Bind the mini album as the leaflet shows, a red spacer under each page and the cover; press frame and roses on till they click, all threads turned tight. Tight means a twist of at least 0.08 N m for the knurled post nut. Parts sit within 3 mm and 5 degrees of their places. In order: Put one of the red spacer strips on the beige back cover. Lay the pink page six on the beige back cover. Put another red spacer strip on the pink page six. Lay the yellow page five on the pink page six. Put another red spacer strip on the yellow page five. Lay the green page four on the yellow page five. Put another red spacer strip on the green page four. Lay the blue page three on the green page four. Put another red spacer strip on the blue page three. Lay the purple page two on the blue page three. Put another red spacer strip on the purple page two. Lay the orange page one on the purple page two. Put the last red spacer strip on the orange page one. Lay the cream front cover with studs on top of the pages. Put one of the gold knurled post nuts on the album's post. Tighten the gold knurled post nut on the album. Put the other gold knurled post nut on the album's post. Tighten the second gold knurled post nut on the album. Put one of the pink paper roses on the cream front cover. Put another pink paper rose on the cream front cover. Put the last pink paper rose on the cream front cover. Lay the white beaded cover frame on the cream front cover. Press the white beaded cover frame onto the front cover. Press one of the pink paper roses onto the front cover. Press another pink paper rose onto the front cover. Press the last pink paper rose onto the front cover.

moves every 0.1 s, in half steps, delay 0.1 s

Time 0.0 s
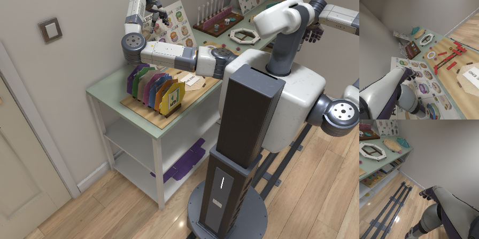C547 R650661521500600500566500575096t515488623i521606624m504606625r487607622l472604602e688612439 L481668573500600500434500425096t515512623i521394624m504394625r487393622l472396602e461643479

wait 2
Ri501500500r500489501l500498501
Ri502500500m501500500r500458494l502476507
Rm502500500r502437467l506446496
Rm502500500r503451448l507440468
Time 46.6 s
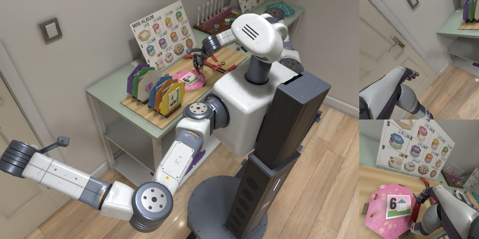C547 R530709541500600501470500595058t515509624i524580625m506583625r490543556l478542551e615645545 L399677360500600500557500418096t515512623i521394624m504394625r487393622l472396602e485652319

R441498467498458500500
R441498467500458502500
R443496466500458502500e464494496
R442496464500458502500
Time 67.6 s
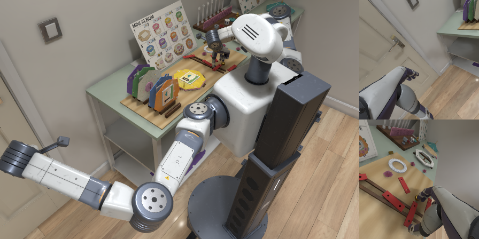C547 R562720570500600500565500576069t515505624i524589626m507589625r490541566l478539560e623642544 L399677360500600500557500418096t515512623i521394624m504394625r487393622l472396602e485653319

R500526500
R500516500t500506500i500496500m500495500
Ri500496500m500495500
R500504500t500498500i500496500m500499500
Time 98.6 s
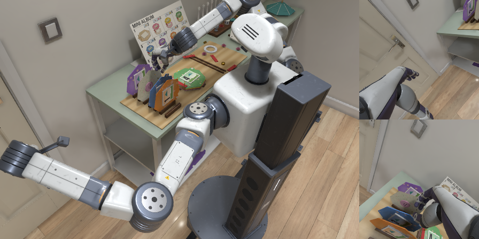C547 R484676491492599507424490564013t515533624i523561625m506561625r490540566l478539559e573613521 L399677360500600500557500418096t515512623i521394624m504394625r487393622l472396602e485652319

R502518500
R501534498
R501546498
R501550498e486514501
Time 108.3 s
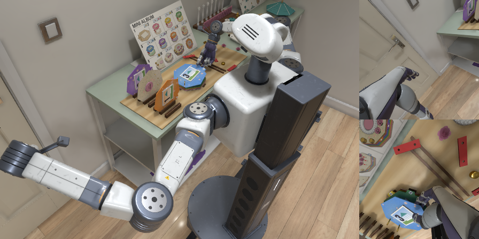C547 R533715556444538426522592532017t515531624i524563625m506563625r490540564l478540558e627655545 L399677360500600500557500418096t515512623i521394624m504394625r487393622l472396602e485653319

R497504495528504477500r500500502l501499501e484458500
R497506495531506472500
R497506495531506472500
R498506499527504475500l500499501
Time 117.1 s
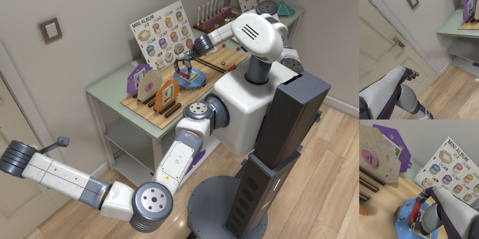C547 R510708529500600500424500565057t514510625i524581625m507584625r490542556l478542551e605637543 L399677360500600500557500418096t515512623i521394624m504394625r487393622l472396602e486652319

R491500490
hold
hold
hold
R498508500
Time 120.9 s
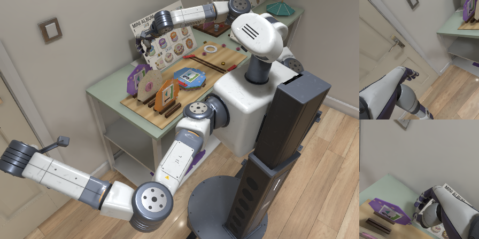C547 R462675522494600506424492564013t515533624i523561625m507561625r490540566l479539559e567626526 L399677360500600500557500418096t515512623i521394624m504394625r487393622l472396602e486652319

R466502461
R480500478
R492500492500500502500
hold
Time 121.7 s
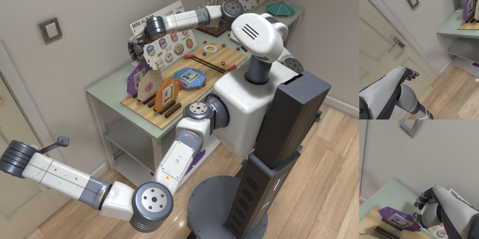C547 R456676515492599507424489564013t515533624i523561625m507561625r490540566l479539559e559628520 L399677360500600500557500418096t515512623i521394624m504394625r487393622l472396602e486652319

R504546499e498548519
R502548500e498554519
R502544500t500505500i500496500m500495500e497552515
R500532498e500536510
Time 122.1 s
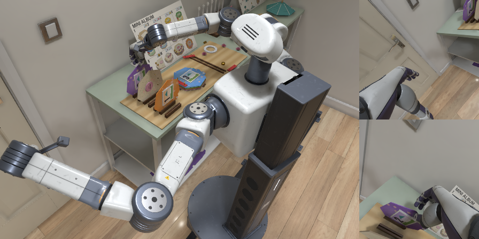C547 R456685515492599507424489564013t515533624i523561625m507561625r490540566l479539559e558636523 L399677360500600500557500418096t515512623i521394624m504394625r487393622l472396602e485653319

R500520500t500505500i500496500m500495500
Rt500504500i500496500m500495500
Rt500504500i500496500m500495500
R500500498t500505500i500495500m500495500
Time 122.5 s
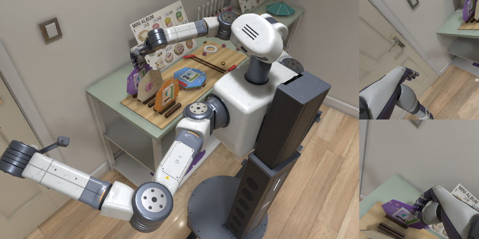C547 R456688515492599507424489564001t515539625i524556625m507554626r490540566l479539559e558641525 L399677360500600500557500418096t515512623i521394624m504394625r487393622l472396602e485653319

Rt500501499m500499499
Rt503522490i498491496m498490494r500500498l500500499
R500502500t506541475i495482490m497481487r500500497l500500497
Rt510551461i494475485m497474482r500500497
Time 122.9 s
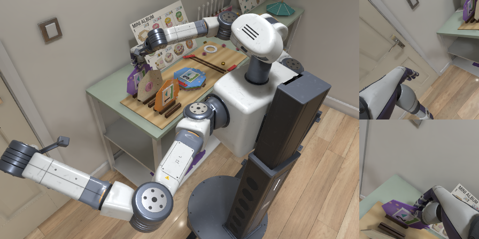C547 R456688515492599507424489564000t515541624i524553625m506553625r490540565l479539559e558641525 L399677360500600500557500418096t515512623i521394624m504394625r487393622l472396602e485653319

Rt509549462r500500497l501500497
Rt509549463r500500497
R500496500t509548464i494475485m497474482r500500497l501501498
R500488502r500500497l500500498
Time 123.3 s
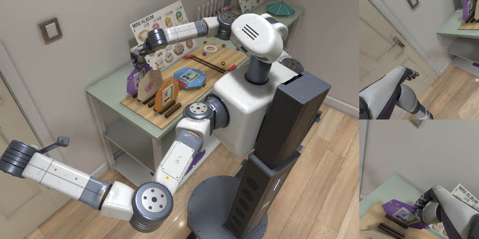C547 R456689515492599507424489564000t515543623i523553625m507553625r490540561l479540555e558641525 L399677360500600500557500418096t515512623i521394624m504394625r487393622l472396602e485653319

R505476505
R511460512r500501497l500500498
R522446526
R537434543
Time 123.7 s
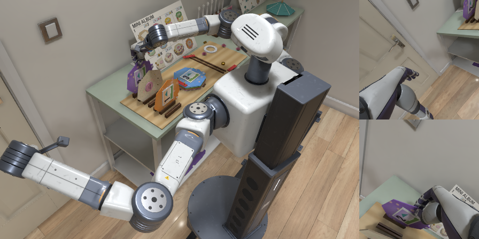C547 R458683516492599507424489564000t515543623i523553625m506553625r490540558l479540553e559639525 L399677360500600500557500418096t515512623i521394624m504394625r487393622l472396602e485653319

R551436560r500501499l500501499
R564448573e571478539
R571460586e582484543
R577474591r499501499l500501499e588494543
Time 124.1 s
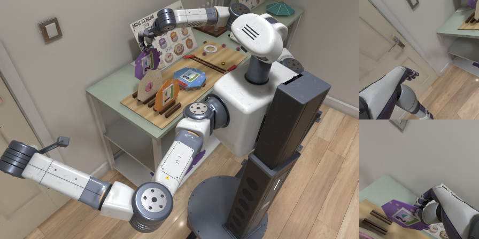C547 R468672528492599507424489564000t515543623i523553625m506553625r490541557l478541552e569635531 L399677360500600500557500418096t515512623i521394624m504394625r487393622l472396602e485653319

R576484587496502499500e583504538
R572490582494504499500e575508532
R564494565487510499500e563510524
R556500548481516498500e547510518
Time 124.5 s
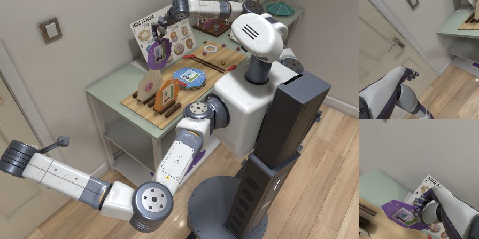C547 R482669545492600505425491566000t515543623i523553625m506553625r490542556l478542551e585635538 L399677360500600500557500418096t515512623i521394624m504394625r487393622l472396602e486653319

R548504532472520496500e536510512
R542508523469524497500e525510509
R539508518466526496500e520510508
R536510512466526496500e518510506
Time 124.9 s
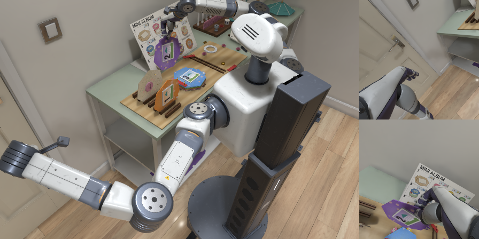C547 R492670550493599487435505576000t515543623i523553625m506553625r490542556l478542551e593637541 L399677360500600500557500418096t515512623i521394624m504394625r487393622l472396602e485653319

R535512510466526496500
R533516509467526498500
R532516507467526498500
R532518507467526498500
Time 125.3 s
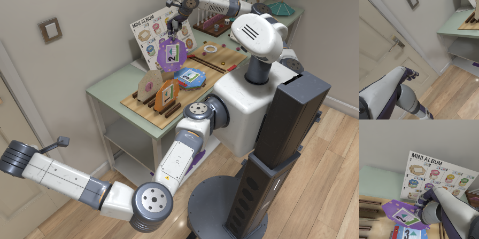C547 R498672551491594466450525583000t515543623i523553625m506553625r490542556l478542551e596639543 L399677360500600500557500418096t515512623i521394624m504394625r487393622l472396602e485653319

R535522510466526496500i494474484r500501499
R538526512466526496500
R538528512467526498500
R540530511467526498500
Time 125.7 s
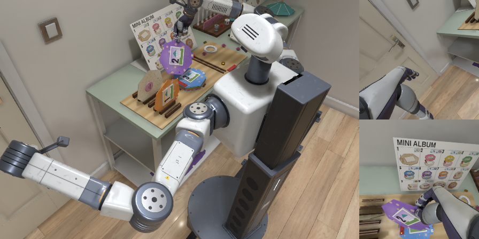C547 R506677553484583446467547582000t515543623i523553625m506553625r490543556l478542551e602645545 L399677360500600500557500418096t515512623i521394624m504394625r487393622l472396602e485653319

R537534510467524498500
R537536508466524496500
R537538508466526496500
R536540506466526496500e534524504
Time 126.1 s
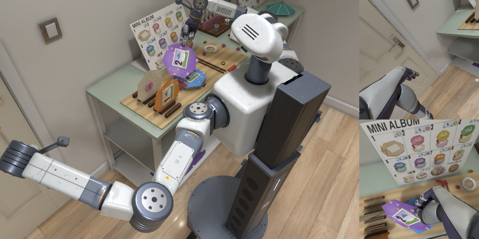C547 R513683554476569432482566573000t515543623i523553625m506553625r490543556l478542551e608651546 L399677360500600500557500418096t515512623i521394624m504394625r487393622l472396602e485653319

R536542506467526498500
R536544506467526498500
R539546507467526498500
R537544508467526498500
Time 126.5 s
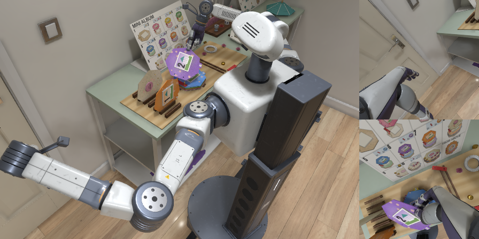C547 R519690554465555424494579561000t515543623i523553625m506553625r490543556l478542551e614655546 L399677360500600500558500418096t515512623i521394624m504394625r487393622l472396602e486651319

R539546507467526498500
R539546507465526498500
R541546507465526498500
R538546505467524498500
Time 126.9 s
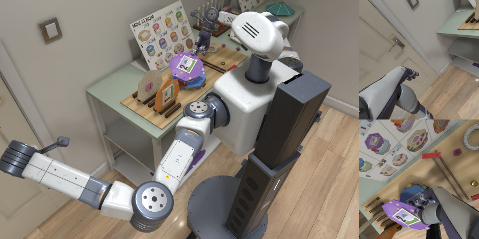C547 R526698556452538421504591541000t515543623i523553625m506553625r490543556l478542551e621662546 L399677360500600500557500418096t515512623i521394624m504394625r487393622l472396602e486652319

R536546504469524497500
R532540505470522497500
R526530504477518497500
R517520502485510499500
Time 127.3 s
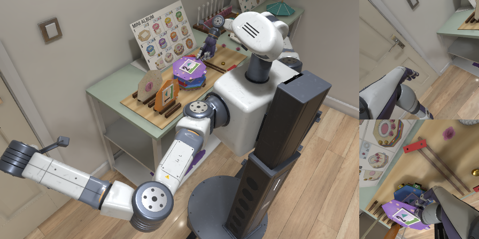C547 R532706557440523423511597520000t515543623i523553625m506553625r490543556l478542551e628668544 L399677360500600500557500418096t515512623i521394624m504394625r487393622l472396602e486652319

R509512502492506500500t509547465
hold
R500500500
hold
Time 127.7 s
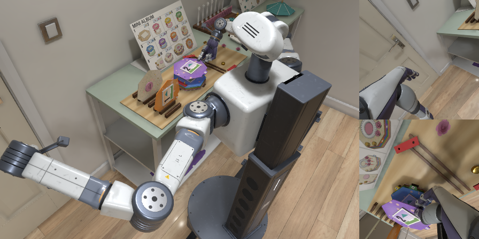C547 R533708557437519424512598514000t515543623i523553625m506553625r490543556l478542551e630670543 L399677360500600500557500418096t515512623i521394624m504394625r487393622l472396602e486651319

hold
R500504500504500499500
R500508498505500497500
R500512498507500494500
R500512498507500494500
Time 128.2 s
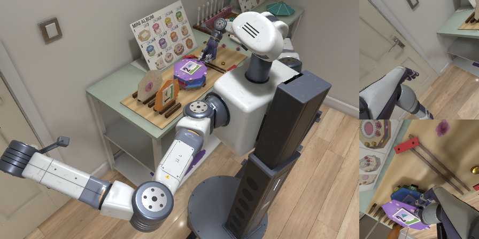C547 R534709557438521425514598517000t515543623i523553625m506553625r490543556l478542551e631670543 L399677360500600500557500418096t515512623i521394624m504394625r487393622l472396602e486651319

R500514498
R500516498
R500516500
R500514502
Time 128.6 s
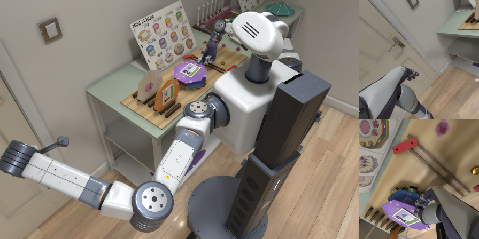C547 R533712557438525426516597519000t515543623i523553625m506553625r490543556l478542551e630670543 L399677360500600500557500418096t515512623i521394624m504394625r487393622l472396602e486651319

R500512500
R500512498
R500508500
R500506502
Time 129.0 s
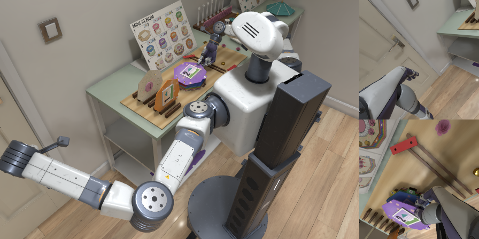C547 R533714557438525426515597519000t515543623i523553625m506553625r490543556l478542551e630671543 L399677360500600500557500418096t515512623i521394624m504394625r487393622l472396602e486651319

R500500500503500497500
R500496498509500494500
R500490498511502493500
R497490497511500493500
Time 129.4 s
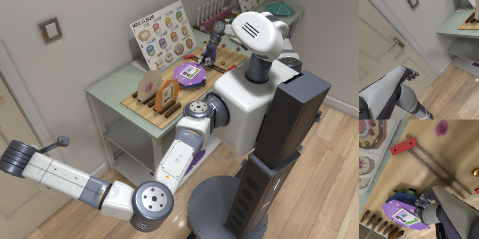C547 R533714557439529426518596523000t515543623i523553625m506553625r490543556l478542551e630671543 L399677360500600500557500418096t515512623i521394624m504394625r487393622l472396602e486651319

R498494499505500495500
hold
hold
hold
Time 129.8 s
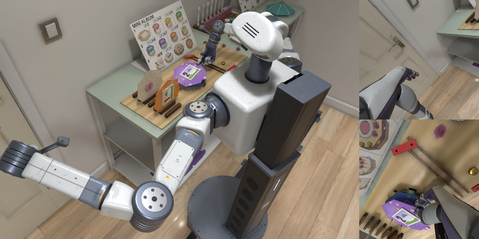C547 R533714557439533428521594526000t515543623i523553625m506553625r490543556l478542551e630669544 L399677360500600500557500418096t515512623i521394624m504394625r487393622l472396602e486651319

Rt505538477i495479489m498480487
Rt501514494i498493497m499493496
Rt500499500i500501500m500501500
Rt500497500i500503500m500503500
Rt500496500i500505500m500505500
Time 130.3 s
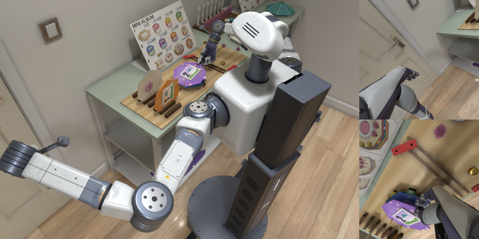C547 R533713557439533428521594526000t514541624i523554625m506554625r490543556l478542551e630669544 L399677360500600500557500418096t515512623i521394624m504394625r487393622l472396602e486651319

Rt501490500i500510500m500509500r500498504l500498504
Rr500499503l500499503
Rt500495500i500505500m500504500r500498506l501498506
Ri500499500r500499504l501500503
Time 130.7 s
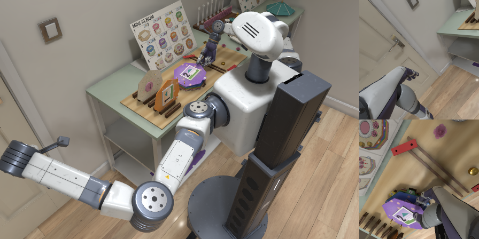C547 R533714557439533428521594526016t515532624i523563625m506563625r490541558l478540553e630669544 L399677360500600500557500418096t515512623i521394624m504394625r487393622l472396602e486651319

Rt500500501l500500503
R500500500502500500500r500500502l500500502
R500500500505500497500m500499500r500500502
R500500498508500492500r500500502
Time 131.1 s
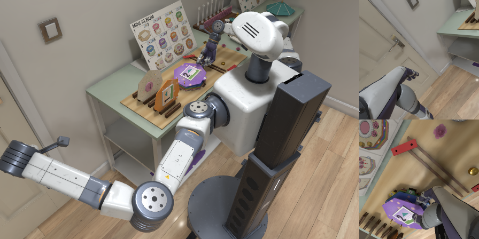C547 R533714557439534428521594526017t515531625i523562625m506563625r490540563l478540558e630669544 L399677360500600500557500418096t515512623i521394624m504394625r487393622l472396602e486651319

R497502497515500486500r500500502l501500501
R497504495524500480500r500500502
R495504495529500475500
R495504495531500472500l500499501
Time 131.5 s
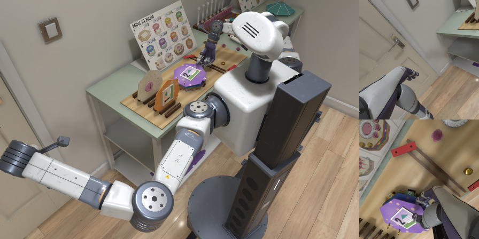C547 R533714556443545432528589535017t515531625i523562625m506563625r490540565l479540559e629667544 L399677360500600500557500418096t515512623i521394624m504394625r487393622l472396602e486651319

R497504497529500475500e477472505
R500506502528500477500 Le502498500
R509504510521500483500e488480503
R514504515515500486500e493482504 Le500508500
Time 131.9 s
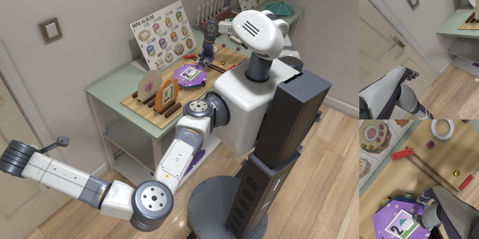C547 R533716556452566443542575551017t515531625i523562625m506563625r490540566l478539560e625662545 L399677360500600500557500418096t515512623i521394624m504394625r487393622l472396602e486650319

R518490523514500489500e499476502
R520484524515500486500
R518464523519500483500
R517456519522500480500
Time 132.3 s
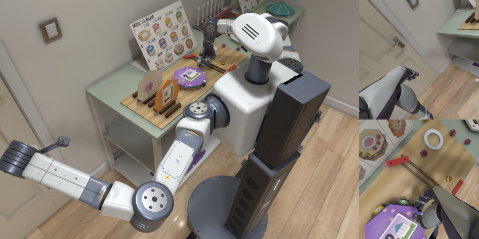C547 R536716561458576450549565559017t515531625i523562625m506563625r490540566l478539560e624659545 L399677360500600500557500418096t515512623i521394624m504394625r487393622l472396602e486652319

R511462514521500483500
R508474508514500489500
R503488503507500494500
hold
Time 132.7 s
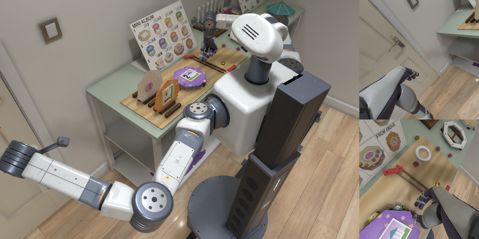C547 R539709564467586461555551566017t515531625i523562625m506563625r490540566l478539560e622653546 L399677360500600500557500418096t515512623i521394624m504394625r487393622l472396602e486652319

hold
hold
R506502501501500498500t500489500i500512500m500512500
R515504503503500497500t500477500i500524500m500524500
R532504505506500492500t500476500i500524500m500524500
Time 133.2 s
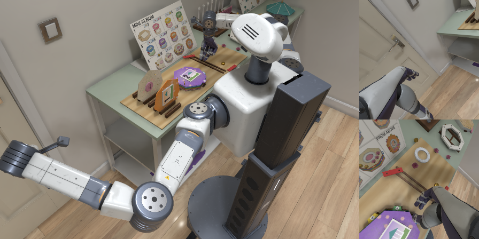C547 R540708564469587462556549567030t515525625i523569625m506570625r490540566l478539560e622653545 L399677360500600500557500418096t515512623i521394624m504394625r487393622l472396602e486652319

R545506506510502489500
R555506506513502487500
R559508507515502486500
R564510510515504486500
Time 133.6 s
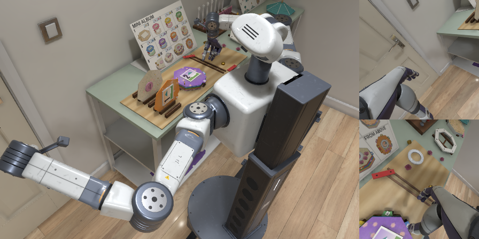C547 R547710565474591468559542569069t515505625i523589625m506589625r490540566l478539560e626653545 L399677360500600500557500418096t515512623i521394624m504394625r487393622l472396602e486652319

R564510510515504486500
R564510510517504484500
R563510508517502484500e535494490
R563510508515502486500
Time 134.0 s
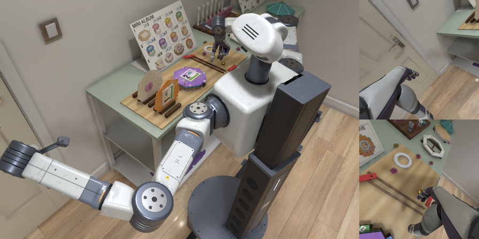C547 R560712568482596478564528572070t515504625i523589625m506589625r490540566l478539560e634653543 L399677360500600500557500418096t515512623i521394624m504394625r487393622l472396602e486652319

R563510508515504486500
R563510508515504486500
R563510508517504484500
R557510507515502486500
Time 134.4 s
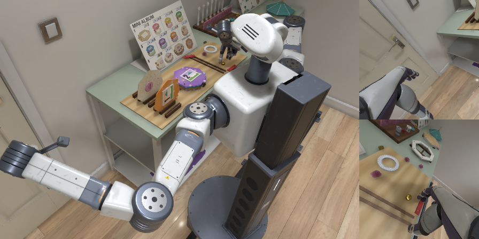C547 R573714570491599489568514572070t515504625i523589625m506589625r490540566l478539560e641653541 L399677360500600500557500418096t515512623i521394624m504394625r487393622l472396602e486652319

R551510507514502489500
R538506505510502491500
R525504502507502494500
R513502501
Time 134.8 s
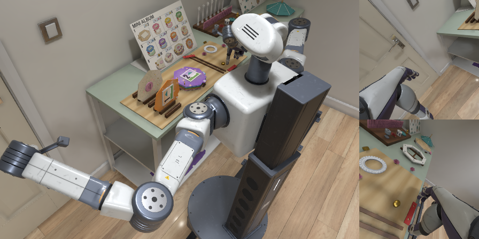C547 R583715571498600499569502572070t515504625i523589625m506589625r490540566l478539560e647654539 L399677360500600500557500418096t515512623i521394624m504394625r487393622l472396602e486652319

hold
hold
hold
R500508500
R500518500
